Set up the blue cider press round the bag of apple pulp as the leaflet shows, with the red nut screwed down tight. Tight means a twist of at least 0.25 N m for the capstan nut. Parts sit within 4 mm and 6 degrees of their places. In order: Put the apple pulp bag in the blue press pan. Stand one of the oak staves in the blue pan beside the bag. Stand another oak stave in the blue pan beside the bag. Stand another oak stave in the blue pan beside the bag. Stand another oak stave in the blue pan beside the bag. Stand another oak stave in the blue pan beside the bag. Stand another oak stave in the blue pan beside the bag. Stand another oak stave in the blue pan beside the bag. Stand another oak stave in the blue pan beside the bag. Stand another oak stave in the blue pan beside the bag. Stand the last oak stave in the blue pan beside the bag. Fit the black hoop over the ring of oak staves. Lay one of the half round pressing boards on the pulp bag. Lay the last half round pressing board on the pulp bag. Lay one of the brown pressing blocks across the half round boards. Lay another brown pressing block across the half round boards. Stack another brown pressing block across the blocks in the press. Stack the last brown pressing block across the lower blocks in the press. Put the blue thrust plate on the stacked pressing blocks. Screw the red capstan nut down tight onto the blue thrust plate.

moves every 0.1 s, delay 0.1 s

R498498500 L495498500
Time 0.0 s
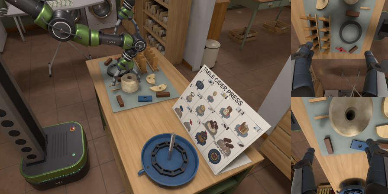C542 R479661464500600500596500529126t500425646i512574647m488574647e418575446 L478623540500600500404500471126t500575645i512426647m488426647e413536539

L495500501
L495506508500502498500
L495517519501504495500e493521507
L494530532502508492500e486533512
R498499500 L491541543504511490500e478546515
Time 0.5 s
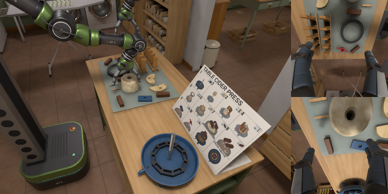C542 R480661464500600500596500529126t500425646i512574647m488574647e418575446 L478627545504600501403504475126t500575645i512426647m488426647e410542541

L486547551505513489500e472553517
L481547554506514490500e467554516
L477543551506514491500e466550514
L476535543506513493500
L480525531505510495500
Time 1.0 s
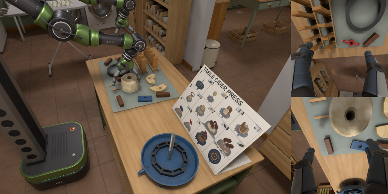C542 R479661465500600500596500529126t500425646i512574647m488574647e418575446 L473645564516599505402517492126t500575645i512426647m488426647e400561547

L486514519503506497500
L492506508502503498500
hold
hold
hold
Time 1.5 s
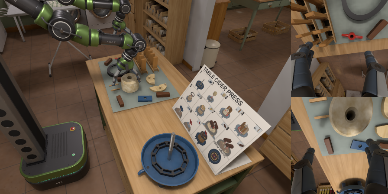C542 R479661465500600500596500529126t500425646i512574647m488574647e418575446 L469650571521598507402521500126t500575645i512426647m488426647e392570549

hold
hold
hold
L497498500
L497497499
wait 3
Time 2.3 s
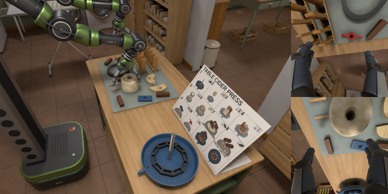C542 R479661465500600500596500529126t500425646i512574647m488574647e418575446 L469649571521598507402521500126t500575645i512426647m488426647e392571548

R499498500500500499500 L497498500
R502497501501500497500 L494494503
R507498503502500494500 L489491506501500499500
R515509506503500488500 L479498514502500499500
R519521508505499483500 L468509521504501498500
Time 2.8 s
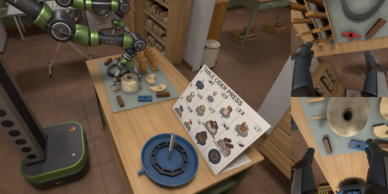C542 R482662465505600502596494529126t500425646i512574647m488574647e417576446 L467648572521597508402521501126t500575645i512426647m488426647e388575548

R513521508506498479500 L458519526505501498500
R503512506507497477500 L453524527505501498500
R492498503507497476500 L450524527506500498500
R479481499506497478500 L446520525506500498500
R468467496506496481500 L444516523507500498500
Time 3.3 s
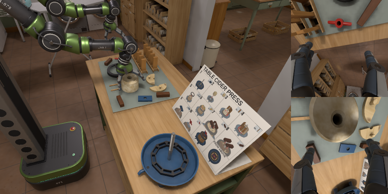C542 R485666468535593510588464530126t500425646i512574647m488574647e399590442 L449657584524596514403524503126t500575645i512426647m488426647e370588548

R459455494505496483500 L438511522507500498500
R451446493506495484500 L430505522509500499500
R446440494506495484500 L421499522510500500500
R443435494507496484500 L416493520510499502500
R442434495507496485500 L414488517510498503500
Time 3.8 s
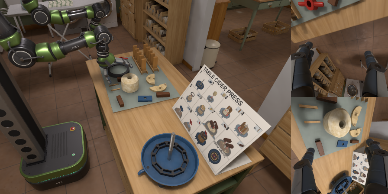C542 R466644466554581520575442531126t500425646i512574647m488574647e368601432 L421659594526593525403525506126t500575645i512426647m488426647e344599543

R442435496507497485500 L414484515510497505500
R446441498507497486500 L415482514510497506500
R453451499507497488500 L415482513509496508500
R463466500506498490500 L416482512509494510500
R473485501505498493500 L416482512508493511500
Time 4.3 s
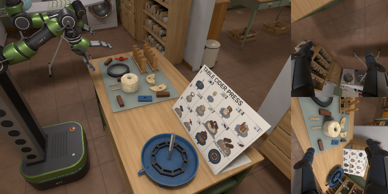C542 R446621466568568529561426528126t500425646i512574647m488574647e345602423 L386652600517591537402517504126t500575645i512426647m488426647e321602532

R483497501 L420485511508492512500
R491502500502499498500 L428491510506492512500
R496502500501500499500 L442500507505493511500
R499501500 L460509506504495508500
L476513503
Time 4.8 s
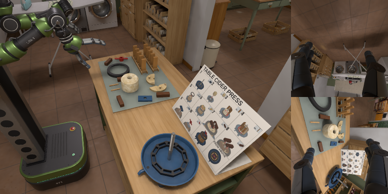C542 R442621467570564532558423526126t500425646i512574647m488574647e339601420 L358649605500589546400502496126t500575645i512426647m488426647e311601523

L488510502
hold
L498501500500500501500
L499500499
hold
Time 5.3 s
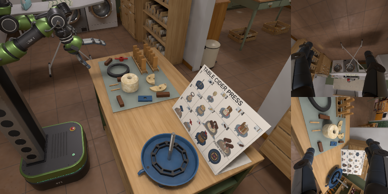C542 R442621467570564532558423526126t500425646i512574647m488574647e339601420 L355651606498588547400500495126t500575645i512426647m488426647e311601521

hold
hold
hold
L500500500
R498499499 L501501500
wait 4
B502498495
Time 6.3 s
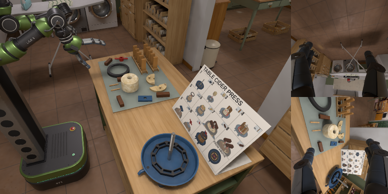C542 R442621467570564532558423526126t500425646i512574647m488574647e339601420 L356652606498588547400500495126t500575645i512426647m488426647e311601522

B506494486
B511488473
B516482462
B521477451
B525473442
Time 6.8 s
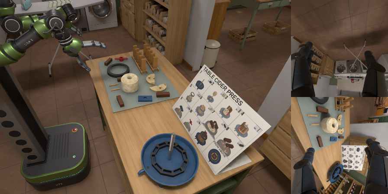C542 R446620453573564526560423522126t500425646i512574647m488574647e341601414 L372652599502589547400500503126t500575645i512426647m488426647e324601518

R502501498 L501499498 B527469434
B529466427
B531464422
B533462418
B534461417
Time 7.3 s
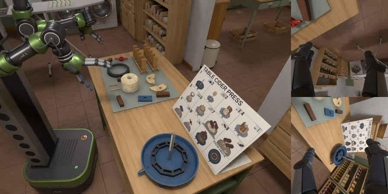C542 R456620409577564507564423506126t500425646i512574647m488574647e343601397 L420652569513588545404500528126t500575645i512426647m488426647e354601502

R499500498 B533460417
B532461419
B531463422
B529467427
B527470434
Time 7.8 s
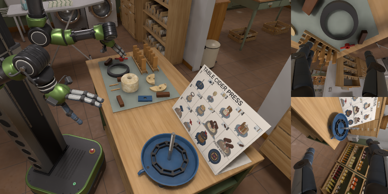C542 R453621361576564487563423489126t500425646i512574647m488574647e341601381 L460652525524588540415500552126t500575645i512426647m488426647e376601481

B523474443
B520479453
B515484464
B511489475
B505494487
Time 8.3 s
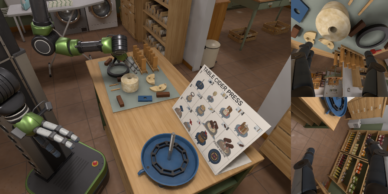C542 R442621327572564472559423476126t500425646i512574647m488574647e337601369 L482652486532588535427500568126t500575645i512426647m488426647e391601459

hold
hold
hold
hold
hold
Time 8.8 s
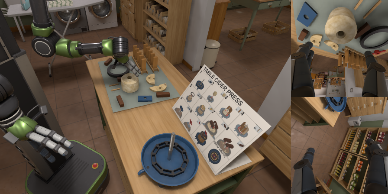C542 R441620326571564471559423476126t500425646i512574647m488574647e337601368 L483652484532588534428500569126t500575645i512426647m488426647e391601458

hold
hold
hold
hold
L498501501
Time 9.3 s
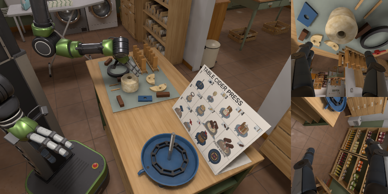C542 R441621325571564471559423476126t500425646i512574647m488574647e337601368 L483652483532588534428500569126t500575645i512426647m488426647e391601458

L498504501
L497514501
L497523501
L497528501
L498526501500499500500
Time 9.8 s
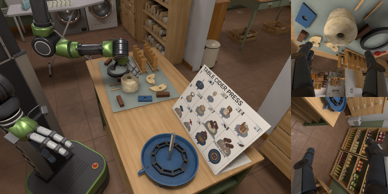C542 R441621325571564471559423476126t500425646i512574647m488574647e337601368 L482657484532588534428500569126t500575645i512426647m488426647e391601458

L499518501
L499509501
hold
hold
hold
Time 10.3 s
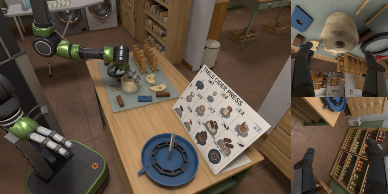C542 R441621325571564471559423476126t500425646i512574647m488574647e337601368 L482663484532588534427500569126t500575645i512426647m488426647e392601458

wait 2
L499511499t500495500i500505500m500505500
L499523499
L500531498t500495500i500505500m500505500
L500531499t500496500i500504500m500504500
L500524499t500495500i500505500m500505500
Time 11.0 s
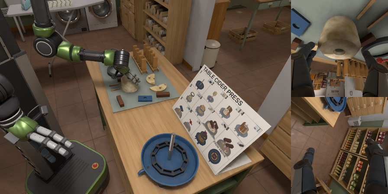C542 R441621325571564471559423476126t500425646i512574647m488574647e337601368 L482671484532588534427500569119t500569646i512432647m488432647e393601458

L499516500
Lt500496500i500504500m500504500
Lt500496500i500504500m500504500
Lt500496500i500504500m500504500
Lt500496500i500504500m500504500
Lt500496500i500504500m500504500
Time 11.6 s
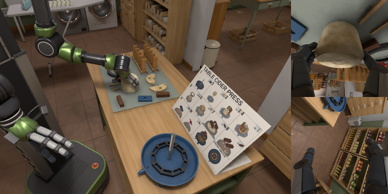C542 R441621325571564471559423476126t500425646i512574647m488574647e337601368 L482675483532588534427500569103t500561646i512440647m488441647e394601458

Lt500499500i500504500m500504500
Lt500501500i500499500m500504500
Lt500493501i500505501m500505501
Lt500476501i500517501m500516501
Lt500462498i500529500m500527500
Lt500459496i500531499m500530499
Lt500459496i500533499m500532499
L500494500m500533499
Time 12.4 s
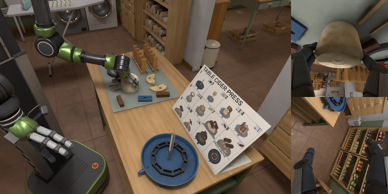C542 R441621325571564471559423476126t500425646i512574647m488574647e337601368 L482675484532588534427500569098t500557646i512442647m488443647e394601458

L500484500
L502473495500502499500
L504465487500505499500
L508460473500510499500
L515459457501516500500
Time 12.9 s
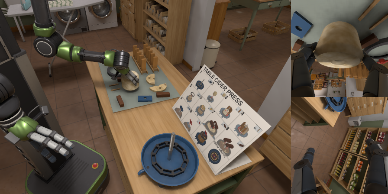C542 R441621325571564471559423476126t500425646i512574647m488574647e337601368 L483666480534588532431500572097t500557646i512442647m488443647e392601459

L520461443500521500500
L524464434500524500500
L526466430500525500500
L526467429500525500500
L526468428499525500500
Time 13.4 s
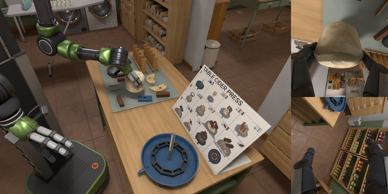C542 R441621325571564471559423476126t500425646i512574647m488574647e337601368 L493652454542588521456499590097t500557646i512442647m488443647e398602462

L526468428499525500500
L527468428499525500500
L527468428499525500500
L527468428499524500500
L527467428499524500500
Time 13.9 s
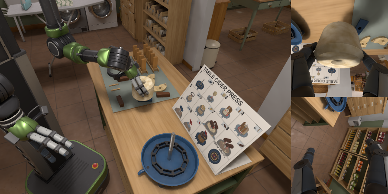C542 R441621325571564471559423476126t500425646i512574647m488574647e336601368 L504640425546589505489500599097t500557646i512442647m488443647e411602455

L527467428500523500500
L526467428500523500500
L526467429500523500500
L526467429499523499500
L526468429499523499500
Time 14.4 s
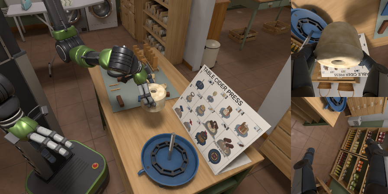C542 R441621325571564471559423476126t500425646i512574647m488574647e336601368 L513629398545589492519499598097t500557646i512442647m488443647e422600444

L527467429499523499500
L526468430499523499500
L526470432499523499500
L523477439499521499500
L519485449499517499500
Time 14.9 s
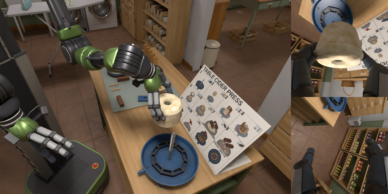C542 R441621325571564471559423476126t500425646i512574647m488574647e336601368 L525617366540589477551499586097t500557646i512442647m488443647e437591425

L513495463499512500500
L508505478499508500500
L504509490
hold
L499502500
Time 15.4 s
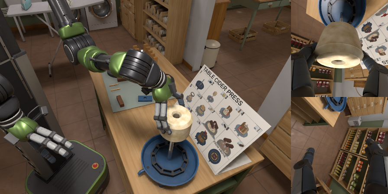C542 R441621325571564471559423476126t500425646i512574647m488574647e336601368 L529618355537589472561500579097t500557646i512442647m488443647e441588420

hold
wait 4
L499497502
hold
L499496503
hold
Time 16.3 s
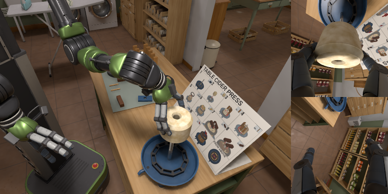C542 R441621325571564471559423476126t500425646i512574647m488574647e336601368 L529619355537589472561500579097t500557646i512442647m488443647e441588420

hold
hold
L499504502
L500511503
L499523503
L499532503
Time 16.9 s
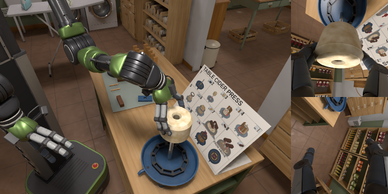C542 R441621325571564471559423476126t500425646i512574647m488574647e336601368 L529621356537588472561500579097t500557646i512442647m488443647e441588421

L498546502
L499556502
L498564501
L498565501
L498560501
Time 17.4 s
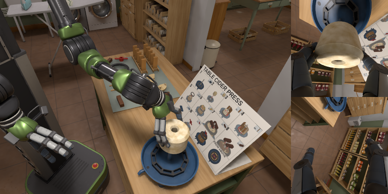C542 R441621325571564471559423476126t500425646i512574647m488574647e336601368 L530642356537589472561500579097t500557646i512442647m488443647e440589422

L498552501
L499540501
L498530501
L499520501
L498515501
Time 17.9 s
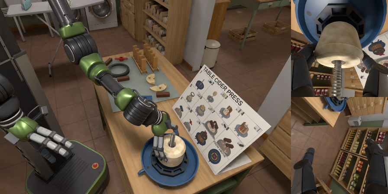C542 R441621325571564471559423476126t500425646i512574647m488574647e336601368 L530662356537588472561500579097t500557646i512442647m488443647e442587419

L498509501
hold
L499499501
hold
hold
hold
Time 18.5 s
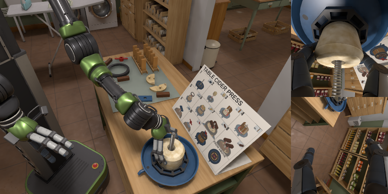C542 R441621325571564471559423476126t500425646i512574647m488574647e336600368 L529666356537588471561500579101t500559645i512440647m488441647e443586418

hold
L499499501t500480500i500517501m500517501
Lt500501500i500500501m500500501
Lt500501500i500499500m500499500
Lt500502500i500497500m500497500
Lt500503500i500497500m500497500
Lt500509500i500492500m500492500
Lt500512500i500490500m500491500
Lt500509500i500494500
Lt500504500
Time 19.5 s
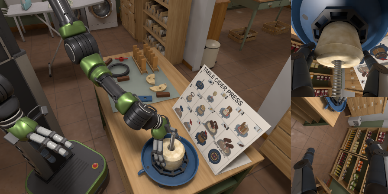C542 R441621325571564471559423476126t500425646i512574647m488574647e336601368 L529666356537588472561500579123t500571645i512430647m488431647e443586418

hold
L499494501
L499485501
L499475501
L499467501
L499469501500500501500
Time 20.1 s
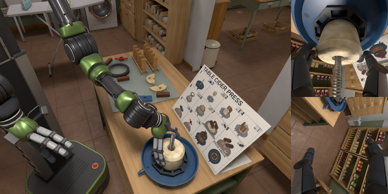C542 R441621325571564471559423476126t500425646i512574647m488574647e336601368 L529662356537588472561500579124t500572645i512430647m488430647e442587419

L499479501
hold
hold
hold
hold
hold
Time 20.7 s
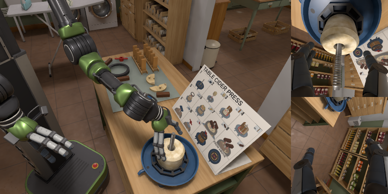C542 R441621325571564471559423476126t500425646i512574647m488574647e336601368 L529655356536589472561500579124t500572645i512430647m488430647e441588421

L499499500
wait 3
L499490501t500496500i500504500m500504500
L499478503t500488500i500512500m500511500
L499462508t500488500m500511500
L498452515500498500500t500488500i500511500m500511500
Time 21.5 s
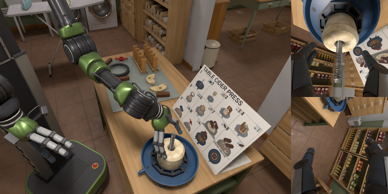C542 R441621325571564471559423476126t500425646i512574647m488574647e336601368 L529649356536589472561500579105t500562646i512440647m488439647e440589422

L496449527500496500500t500489500i500511500m500511500
L494453540500494501500t500488500i500511500m500511500
L493464557500492501500t500488500i500511500m500511500
L492475570500491501500t500489500i500511500m500511500
L491488580501490501500t500488500i500511500m500511500
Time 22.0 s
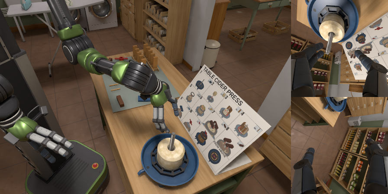C542 R441621325571564471559423476126t500425646i512574647m488574647e336601368 L528632373538589474554501584073t500545646i512455647m488455647e435595432

L490497584501489502500t500488500i500511500m500511500
L489503586501488502500t500488500i500512500m500512500
L489506586501488502500t500488500i500512500m500512500
L489507585501488502500t500488500i500512500m500513500
L490508585502489502500t500488500i500513500m500513500
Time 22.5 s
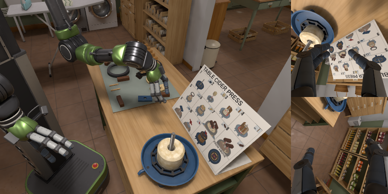C542 R441621325571564471559423476126t500425646i512574647m488574647e336601368 L524632408539590481541502591038t500527646i512472647m488472647e424600447

L490508585502489502500t500496499i500504499m500504499
L490508585502489502500t500485494i500512496m500512496
L489507585502489502500t500497499i500503499m500503499
L489507584502489502500t500486495i500512497m500512497
L489507585503489503500t500504503i500499502m500499502
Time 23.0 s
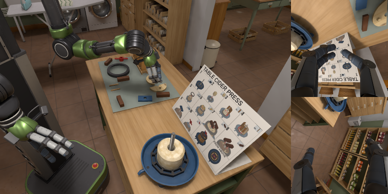C542 R441621325571564471559423476126t500425646i512574647m488574647e336601368 L521636442538592488527501596014t500514643i512483645m488484645e414602455

L490508585503489503500t500495499i500504499m500504499
L490508585503489504500t500507503i500496502m500496502
L490508585503489504500
L490508585503490504500
L490507585502490503500
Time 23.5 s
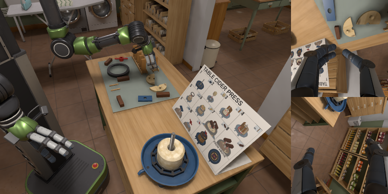C542 R441621325571564471559423476126t500425646i512574647m488574647e337601368 L518639477534594496512499599017t500518645i512483646m488483646e412602457

L490507585502490503500
L490507585502489504500
L491507585502489504500
L491507585501490504500
L491507586501490503500
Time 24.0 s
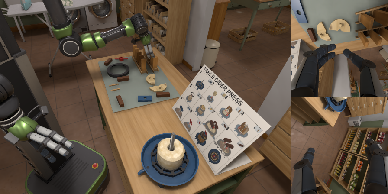C542 R441621325571564471559423476126t500425646i512574647m488574647e337601368 L515642512529596502498498600019t500518645i512482647m488483647e419601462

L491507586500490503500
L491507586500489503500
L491507586500489503500
L491507586500489503500
L491508585499490503500
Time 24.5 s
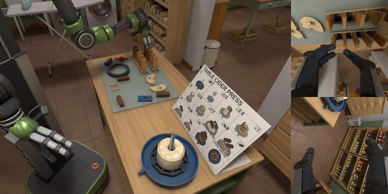C542 R441621325571564471559423476126t500425646i512574647m488574647e337601368 L512646547525597505484499599019t500518645i512482647m488482647e432597475

L491509584499490503500
L491511581499490503500
L492514570499491502500
L493517555500493501500
L496519535
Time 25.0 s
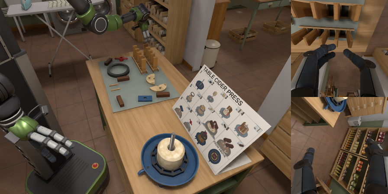C542 R441621326571564471559423476126t500425646i512574647m488574647e337601368 L509652578520598505471501596019t500518645i512482647m488482647e444586495

L498519518
L499513507500499500500
hold
hold
hold
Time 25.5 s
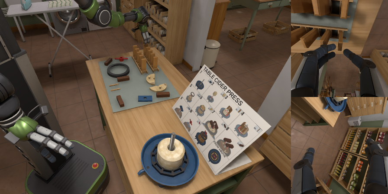C542 R441621325571564471559423476126t500425646i512574647m488574647e337601368 L509657583520598506469501595019t500518645i512482647m488482647e447582500

hold
hold
hold
L499499499
hold
L499500498
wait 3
L497498500501500501500
L496499500
